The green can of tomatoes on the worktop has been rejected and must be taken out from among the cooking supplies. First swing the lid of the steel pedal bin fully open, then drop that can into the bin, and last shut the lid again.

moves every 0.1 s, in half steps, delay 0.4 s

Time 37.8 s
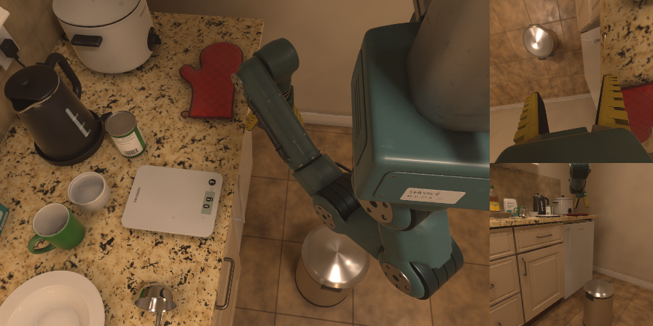C559 R510690393501600505400501504092e538658326

hold
B501500502
B505500508
B510500515
B516499523
B521499531
B526498538
B532497545
B537495551
B542493557
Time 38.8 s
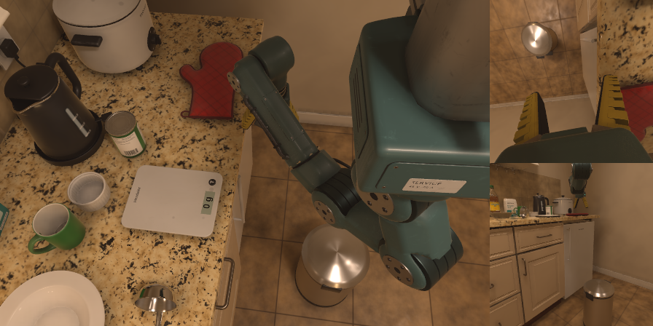C559 R506690396501600505400501499092e538658332

B546491562
B550487567
B554483572
B557479576
B559475578
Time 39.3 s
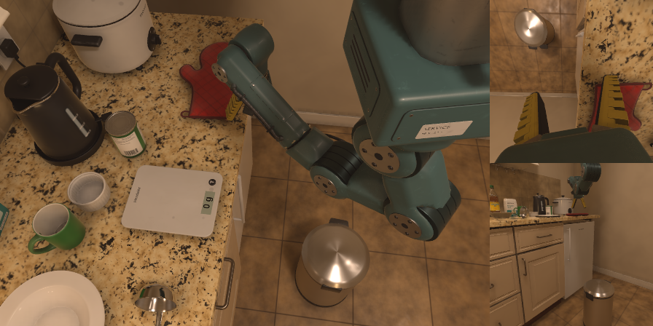C559 R495690406500600505402501480092e538658350

B559470580
B558465582
B557462583
B555458583
B552455582
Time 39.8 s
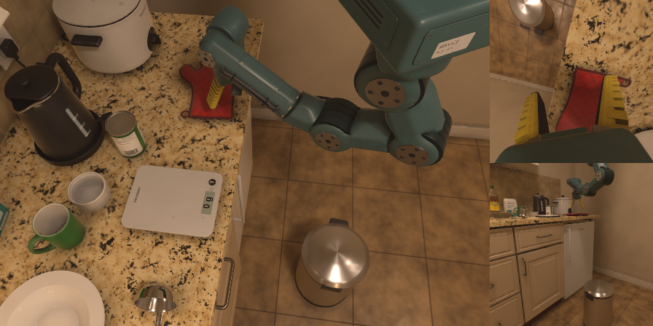C559 R484690419499600505410501456092e540658373

B548453580
B543452578
B537452576
B532453572
B528455568
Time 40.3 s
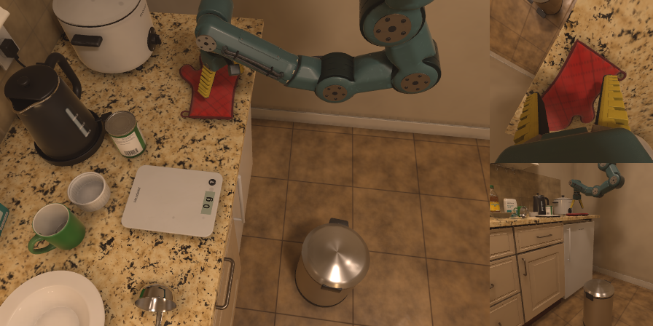C559 R476690433497600504430501428092e545658412

B523457563
B518461558
B515465552
B511470546
B508474539
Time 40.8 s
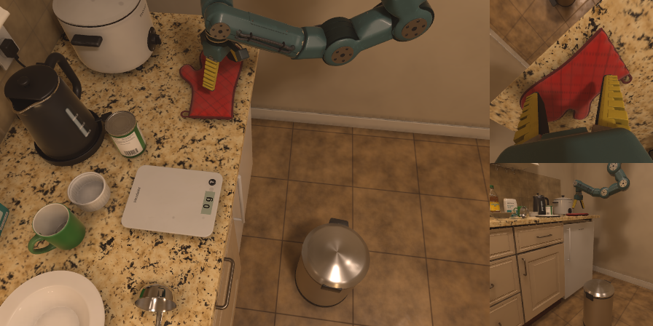C559 R476690440496600503453501412092e549658438

B506479532
B504484524
B503489517
B502494509
hold
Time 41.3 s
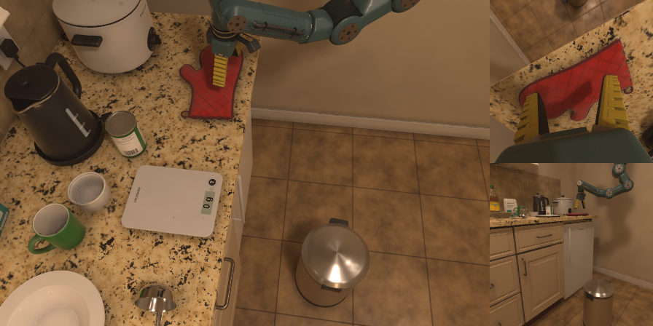C559 R481690442495600502469501405092e553658452

hold
hold
hold
hold
R515498492499502502500
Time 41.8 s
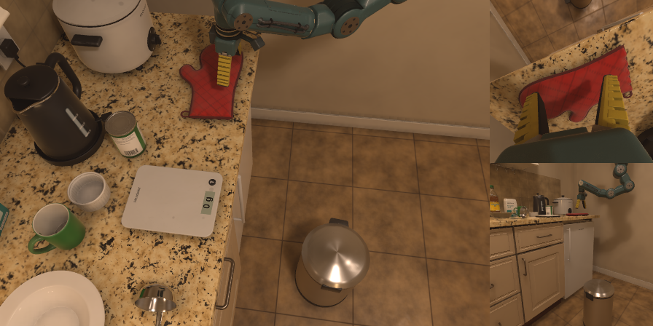C559 R482690443495600502474501404092e553658455

R534496481498506504500
R557498466499510506500
R574504457498514508500
R589516449495522506500
R597528446493528505500
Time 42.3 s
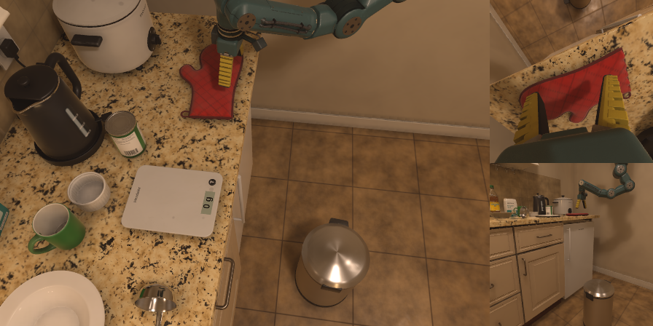C559 R485689441494600501471500404092e557659456

R598542449491534504500
R594554451487538507500
R592564457483542507500
R590570460479546505500
R586576463477548502500
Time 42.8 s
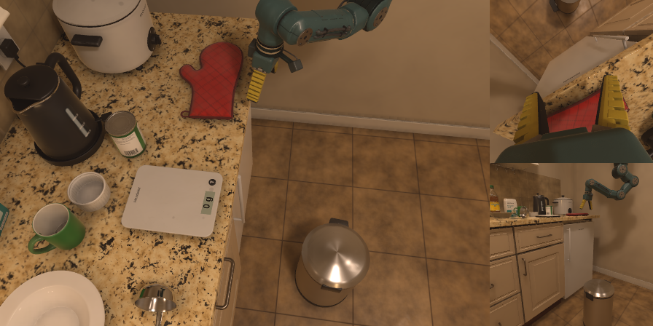C559 R509695427487599500451493413092e574661468

R583580464475548501500
R582584467471548499500
R581586469469548495500
R579590473469546491500
R577592472471544487500
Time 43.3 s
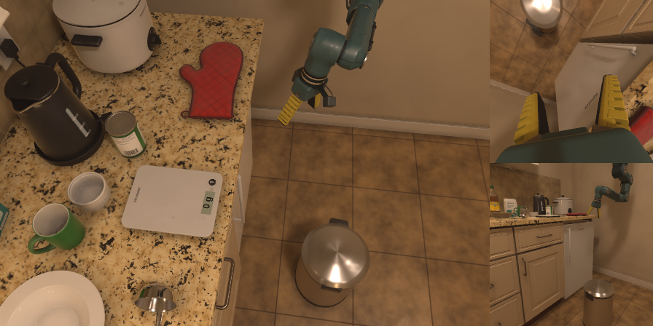C559 R530712417479597491423478440092e577664486

R575594475471542483500
R575594475470540480500
R573596479472534479500
R571598480476530477500
R570600482479526476500
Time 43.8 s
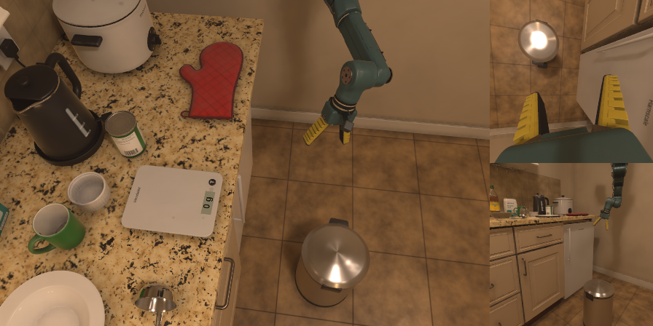C559 R551735409476594475405472485092e559667496

R566600484482522478500
R559594485488514480500
R550584490492506485500
R535566493496500491500
R520546497498496495500
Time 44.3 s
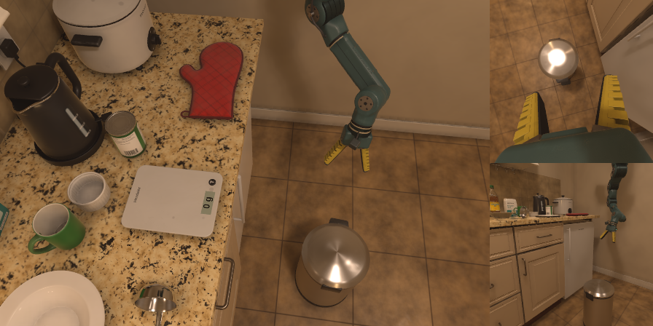C559 R570761403483590460402490519092e549675487

R510524498499496497500
hold
hold
hold
R500502500
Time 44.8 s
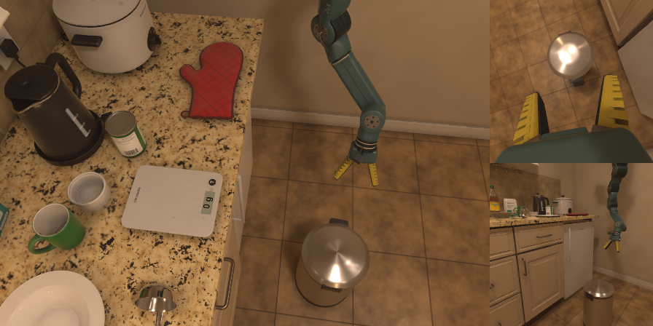C559 R580779401490589455402500522092e554683476

R500510500e500510500
R500520500e500520500
R500528500e500530500
R500536500e500536500
R500546500e503542499
R500550500e505544496
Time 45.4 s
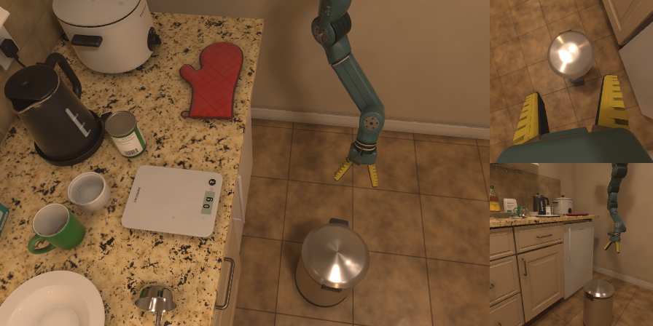C559 R580782401490589455402500522092e554685476

R500548500e504544497
R500542500e500542500
R500540500e499542502
R500544500e500544500
R500544500e500544500
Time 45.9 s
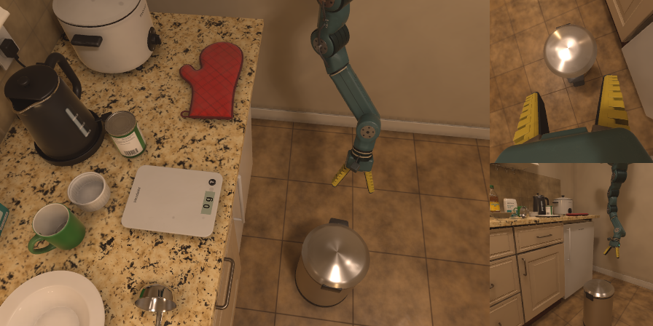C559 R580794401490589455402500522092e554696475

R500544500e500544500
R500544500e500544500
R500544500e500544500
R500540500e499542502
R500540500e499542502
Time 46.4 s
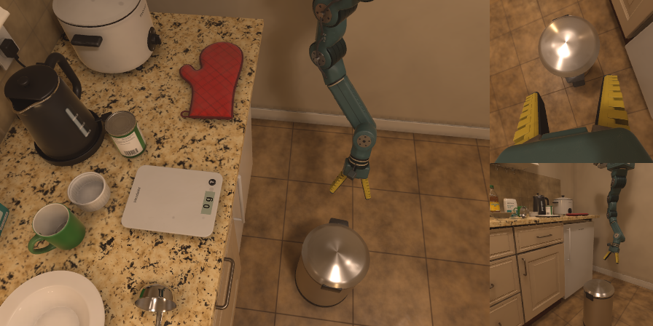C559 R580805401490589455402500522092e554706475

R500544500e500542500
R500544500e500542500
R500540500e499542502
R500540500e499542502
R500544500e500542500
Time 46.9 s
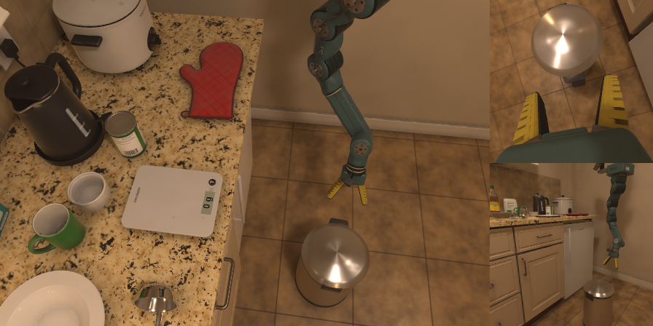C559 R580818401490589455402500522092e554720475

R500542500e500542500
R500540500e499542502
R499538502e499542502
R500532500e496538503
R500522500e495530504
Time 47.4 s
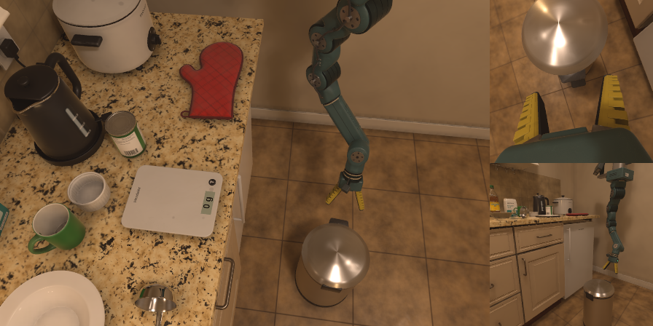C559 R580829401490589455402500522092e554730475

R500514500e499518502
hold
hold
hold
R500500500
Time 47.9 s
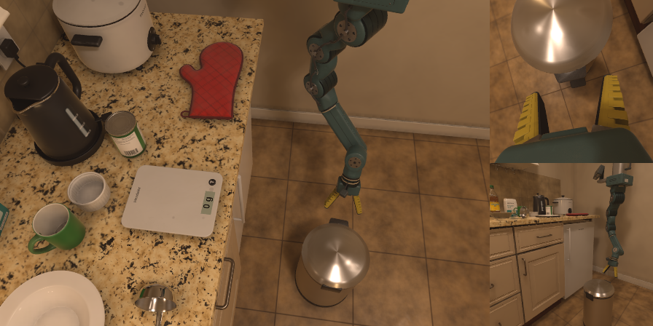C559 R580837401490589455402500522092e554740476

hold
R500506496
R498520490
R498536481
R496548478
R497548476
R497540480
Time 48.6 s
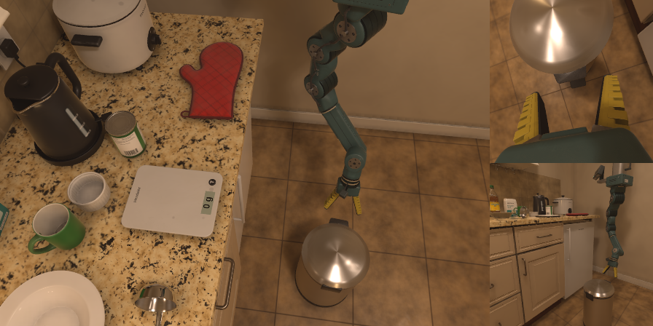C559 R580838400490589455402500522092e554741476

R496528487
R497514496
hold
R500500500
R501500498502500501460
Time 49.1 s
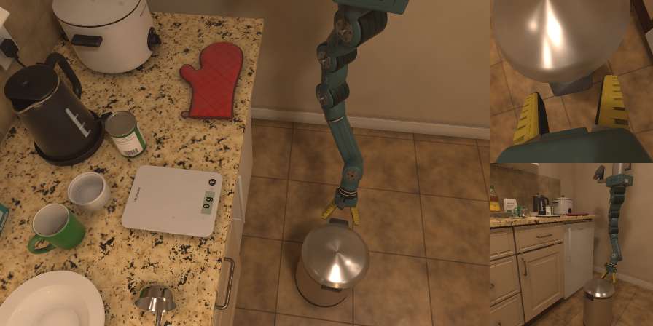C559 R579850394490589455402500522092e564745467

R501500498500500500460
R500500500500500500460
R499500502500500500460
R502500501500500500460
R503500499500500500490
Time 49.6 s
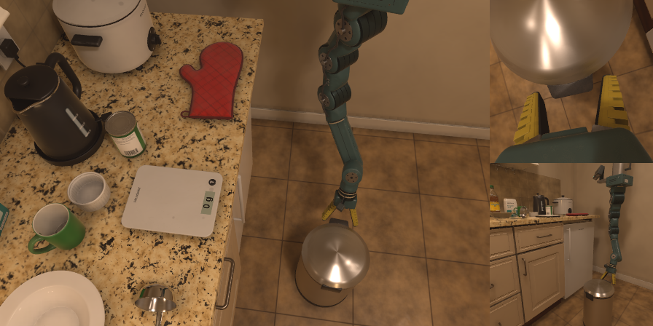C559 R579851394490589456402500522087e565745466

R501492498501500498490
R502476496501500498490
R501450494500500500490
R500424487503500499500
R498406477503500499500
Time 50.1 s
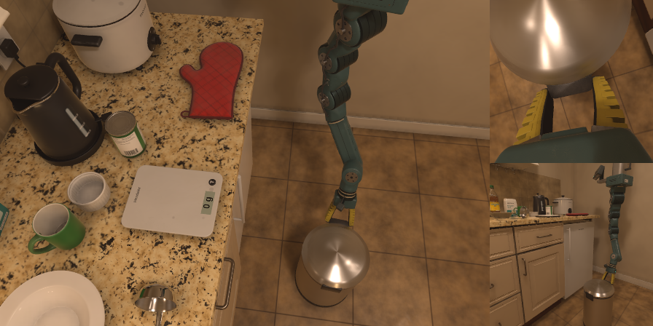C559 R578850395490589456402500522068e564745467

R495398466503500499500
R494396454503500499500
R491400444503500499500
R489406434503500499490
R487410424
